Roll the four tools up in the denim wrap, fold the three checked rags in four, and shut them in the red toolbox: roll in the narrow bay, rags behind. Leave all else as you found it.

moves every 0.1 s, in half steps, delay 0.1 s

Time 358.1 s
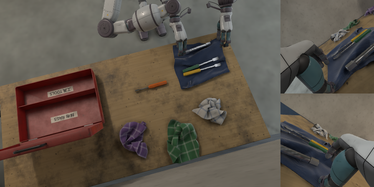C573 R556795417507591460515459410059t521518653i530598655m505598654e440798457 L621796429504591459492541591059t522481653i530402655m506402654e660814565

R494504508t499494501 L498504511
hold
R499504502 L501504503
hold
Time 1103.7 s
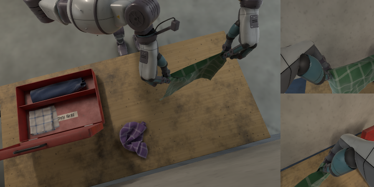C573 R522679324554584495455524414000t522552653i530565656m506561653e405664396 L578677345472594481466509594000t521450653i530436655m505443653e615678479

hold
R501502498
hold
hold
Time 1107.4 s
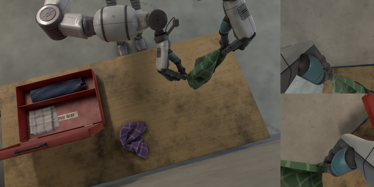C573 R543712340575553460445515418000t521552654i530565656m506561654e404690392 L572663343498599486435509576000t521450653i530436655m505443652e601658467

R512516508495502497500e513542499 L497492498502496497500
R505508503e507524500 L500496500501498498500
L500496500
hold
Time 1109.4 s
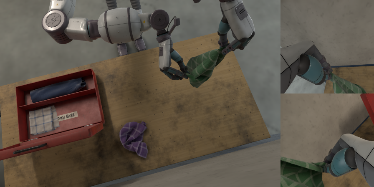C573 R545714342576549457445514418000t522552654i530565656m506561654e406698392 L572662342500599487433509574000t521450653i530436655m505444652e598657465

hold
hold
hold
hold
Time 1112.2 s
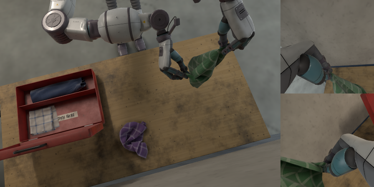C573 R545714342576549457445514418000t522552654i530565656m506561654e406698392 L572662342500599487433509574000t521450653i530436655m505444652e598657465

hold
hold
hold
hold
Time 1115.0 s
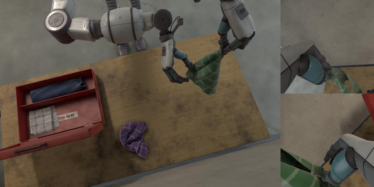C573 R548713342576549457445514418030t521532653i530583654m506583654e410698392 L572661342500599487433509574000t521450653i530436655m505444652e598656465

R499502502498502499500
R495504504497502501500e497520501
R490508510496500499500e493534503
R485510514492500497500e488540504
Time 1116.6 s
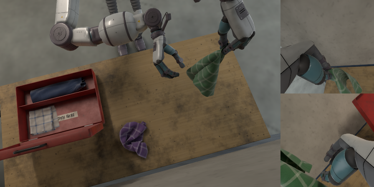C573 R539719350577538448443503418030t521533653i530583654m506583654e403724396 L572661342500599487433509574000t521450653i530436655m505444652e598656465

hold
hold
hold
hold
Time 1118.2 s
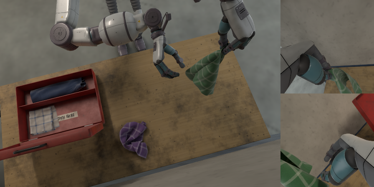C573 R539719350577538448443503418030t521533653i530583654m506583654e403724396 L572662342500599487433509574000t521450653i530436655m505444652e598656465

hold
hold
hold
hold
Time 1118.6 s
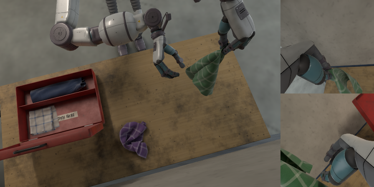C573 R539719350577538448443503418030t521533653i530583654m506583654e403724396 L572662342500599487433509574000t521450653i530436655m505444652e598656465

hold
hold
hold
hold
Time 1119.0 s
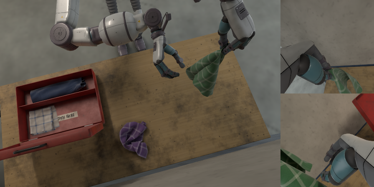C573 R539719350577538448443503418030t521533653i530583654m506583654e403724396 L572662342500599487433509574000t521450653i530436655m505444652e598656465

hold
hold
hold
hold
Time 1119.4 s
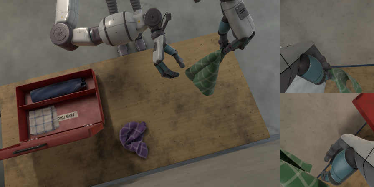C573 R539719350577538448443503418030t521533653i530583654m506583654e403724396 L572662342500599487433509574000t521450653i530436655m505444652e598656465

hold
hold
hold
R499498497500498500500t500498500i500502500m500502500 L500500500500498500500
R497494493500496500500t500497500i500503500m500503500 L500500500500496500500
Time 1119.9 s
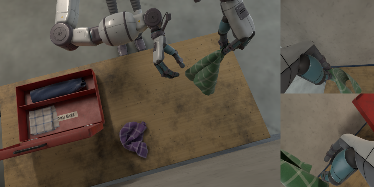C573 R539719350577538448443503418030t521533653i530583654m506583654e403724396 L572662342500599487433509574000t521450653i530436655m505444652e598656465

R495488487498490499500 L500500500500494500500
R494482481497484501500 L499498502500490500500
R491476474499480502500 L497498501500488500500
R489472470500478500500 L498498499500486500500
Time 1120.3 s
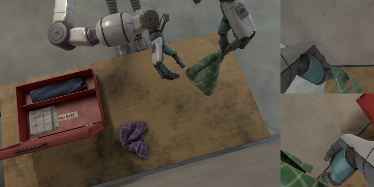C573 R539717348580538453448502414036t521530653i530586654m506586654e399723396 L572662343500599487430509571000t521450653i530436655m505444652e597656464

R489472470498476499500e454476503 L498500499500486500500
R490472469498476499500e454474503 L498500499500486500500
R492472470497476501500e459474503 L500500500500486500500
R493472471497476501500e463476504 L500500500501486498500
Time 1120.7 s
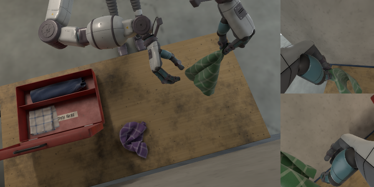C573 R538711342586538466462501407036t521530653i530586654m506586654e391719397 L571661342501599487423509563000t522450653i530436655m505444652e595655463

R493472471498476499500e469474503 L500500500501484498500
R498472472498476499500 L500502500500484500500
R505472472498476499500 L500502500502486501500
R515470474499476497500 L500500500502486501500
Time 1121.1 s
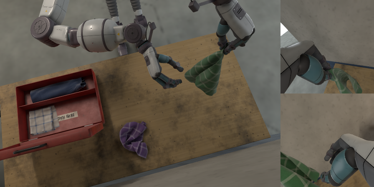C573 R537706337590537480478500402036t521530653i530586654m506586654e384714397 L572661342503599488417509555000t522450653i530436655m505444652e593654461

R524470475501476498500 L500500500500484500500
R529472476501478498500 L500500500500484500500e484488491
R532470478499478497500 L500500500500486500500
R534472479499476497500e521454490 L500498500501486498500
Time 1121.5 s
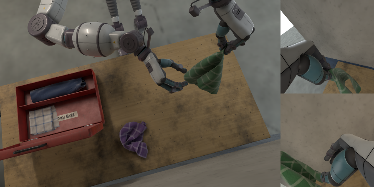C573 R542700333593537495495500400036t521530653i530586654m506586654e385708396 L572662342503599488411508546000t522450653i530436655m505444652e590653459

R534470479499476497500 L500500500501484498500
R532470478499478497500 L498498499500484500500
R531474480501480498500 L498500499500486500500
R525476481500482500500 L500500500500488500500
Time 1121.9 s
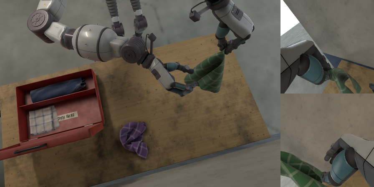C573 R548694329593535510511500401036t521530653i530586654m506586654e390699394 L571661342505599489407508536000t522450653i530436655m505444652e586651457

R519482486500486500500 L502500501500492500500
R512490494498492499500 L500500500500494500500
R505494496
hold
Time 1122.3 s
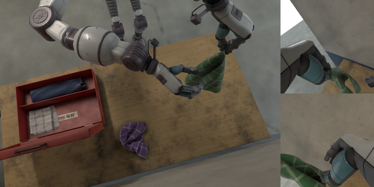C573 R553691327592534520521500402036t521530653i530586654m506586654e395693393 L572661343505599489405508530000t522450653i530436655m505444652e585651455

hold
hold
hold
hold
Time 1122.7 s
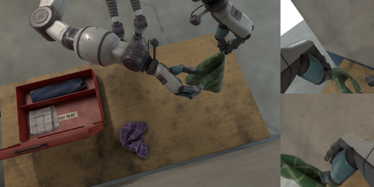C573 R553690327592534520521499402036t521530653i530586654m506586654e396693393 L571661342505599489405508530000t522450653i530436655m505444652e584651455

hold
hold
hold
hold
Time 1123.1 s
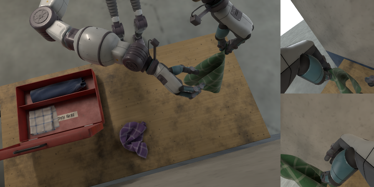C573 R553690327592534520521499402036t521530653i530586654m506586654e396694393 L572662342505599489405508530000t522450653i530436655m505444652e584651455

hold
hold
hold
hold
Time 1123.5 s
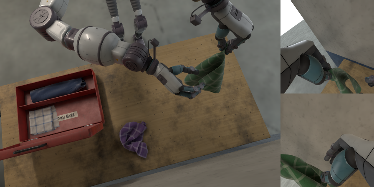C573 R553690327592534520521499402036t521530653i530586654m506586654e396694393 L572661342505599489405508530000t522450653i530436655m505444652e584651455

hold
hold
hold
hold
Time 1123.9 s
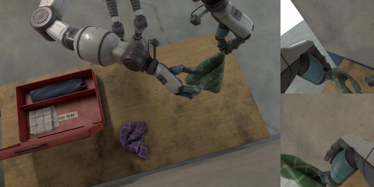C573 R553690327592534520521499402036t521530653i530586654m506586654e396694393 L572662342505599489405508530000t522450653i530436655m505444652e584651455

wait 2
R502500501
R506502502501500498500e503494499
R515502503
R522500503501500498500
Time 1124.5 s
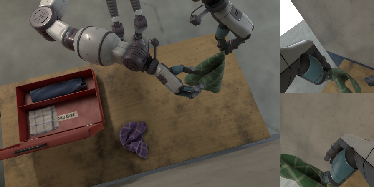C573 R553690327592534520521499402036t521530653i530586654m506586654e396693393 L571662342505599489405508530000t522450653i530436655m505444652e584651455

R527500504501500498500
R529502503502500497500
R529502503
R532502503
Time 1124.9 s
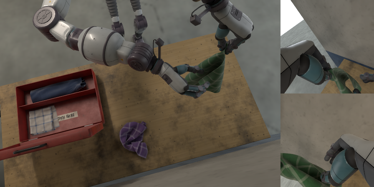C573 R558690328592532520521500402036t521530653i530586654m506586654e400694392 L572661342505599489405508530000t522450653i530436655m505444652e584651455

R530504502501504498500
R527510499501506498500
R520516499500508500500
R511520495500510500500e510514500
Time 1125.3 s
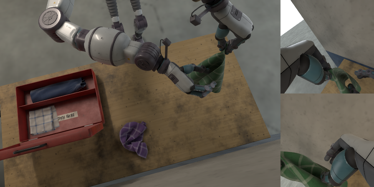C573 R564691328593531519520501402036t521530653i530586654m506586654e405695392 L572661342505599489405508530000t522450653i530436655m505444652e584651455

R502526494500514500500e502524501
R495528494500516500500e499534502
R492528494500516500500
R492530494500514500500
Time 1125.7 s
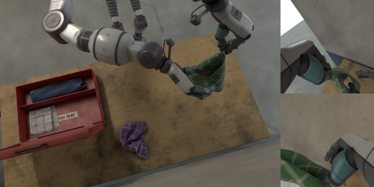C573 R565696327594531511511501401036t521530653i530586654m506586654e407699392 L572662342505599489405508530000t522450653i530436655m505444652e584651455

R492530494498514499500
R493530495498514499500
R494530498500512500500
R493530500500512500500
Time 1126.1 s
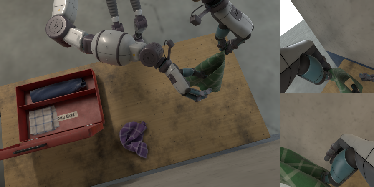C573 R564702325595531501501500400036t521530653i530586654m506586654e407709393 L572662342505599489405508530000t522450653i530436655m505444652e584651455

R492530502500512500500
R493530500500512500500e501532506
R494526498500510500500e501524506
R496526499500510500500e502522504
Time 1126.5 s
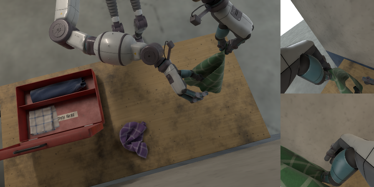C573 R562708324595531493492500400036t521530653i530586654m506586654e407716394 L571661342505599489405508530000t522450653i530436655m505444652e584651455

R496518499500508500500
R497514501
hold
hold
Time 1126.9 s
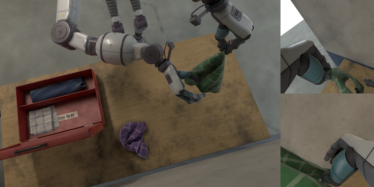C573 R561712324594531488487500401036t521530653i530586654m506586654e407719395 L572662342505599489405508530000t522450653i530436655m505444652e584651455

hold
hold
hold
hold
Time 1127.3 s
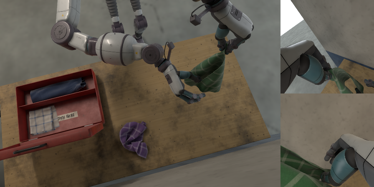C573 R561712324594531488487500401036t521530653i530586654m506586654e407719395 L572661342505599489405508530000t522450653i530436655m505444652e584651455

hold
hold
hold
Rt500504500i500498500m500497500
R501502503t500505500i500496500m500495500
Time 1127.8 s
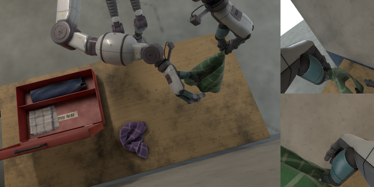C573 R561712324594531488487500401036t521530653i530586654m506586654e407719395 L572662342505599489405508530000t522450653i530436655m505444652e584651455

R503504507t500505500
R505506511t500504500i500496500m500495500
R506506512t500504500i500496500m500495500
R505506511i500496500m500495500
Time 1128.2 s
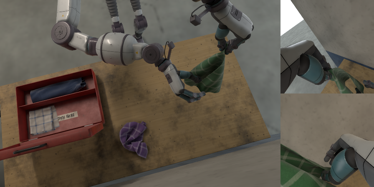C573 R561713325594531488487500401026t522535653i530582654m506581654e407720395 L571662342505599489405508530000t522450653i530436655m505444652e584651455

R504504508t500504500i500496500m500495500
Rt500504500i500496500m500495500
R502502501t500504500i500496500m500495500
Rt500504500i500496500m500495500
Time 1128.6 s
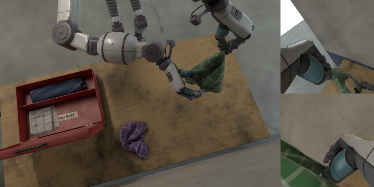C573 R562714327594531488487500401016t522539653i530577654m506575654e407721395 L572662342505599489405508530000t522450653i530436655m505444652e584651455

Rt500504500i500496500m500495500
Rt500504500i500496500m500495500
Rt499504500i500495500m500495500
Rt499504500i500495500m500495500
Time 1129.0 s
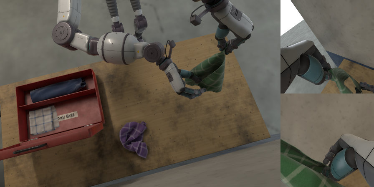C573 R562714327594531488487500401006t522544653i530572654m506569655e407722395 L572662342505599489405508530000t522450653i530436655m505444652e584651455

Rt500504500i500495500m500495500
Rt500504500i500495500m500495500
Rt500504500i500495500
Rt500505500i500494500
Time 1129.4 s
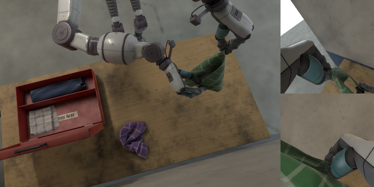C573 R562714327594531488487500401000t521548653i530567655m506563655e407722395 L572662342505599489405508530000t522450653i530436655m505444652e584651455

Ri500494499
Rt501515495i499490496m500494497
Rt503527490i499482493m501491495
Rt504536484i498476489m501488493
